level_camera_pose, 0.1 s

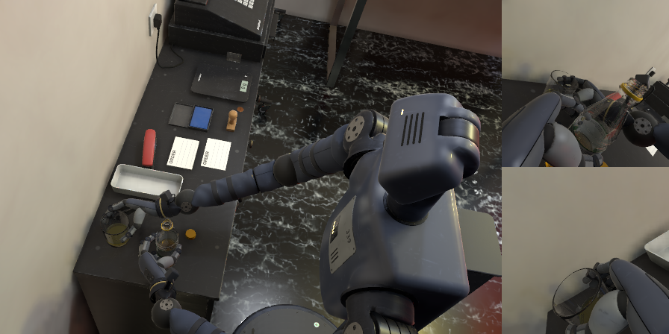R -225 1221 652, -61 41 -68, -75 0 67, 68, tips 16 6 124, 21 88 126, 4 89 126, -13 89 122, -28 88 109. L -73 1179 597, 36 35 87, 92 0 -38, 52, tips 15 -12 124, 24 -78 125, 6 -79 125, -10 -43 56, -22 -42 51. Camera 1281, 11 80 60, 99 -14 0
R444805413439541432425500567068t500500500i500500500m500500500r500500500l500500500 L482795399536535587592500462052t500500500i500500500m500500500r500500500l500500500

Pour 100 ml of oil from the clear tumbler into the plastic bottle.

R445805414439541432425500567069t499498500i500502500m500502500r500502500l500501500 L482795399536535587592500462037t499479497i499510498m500510498l501501501
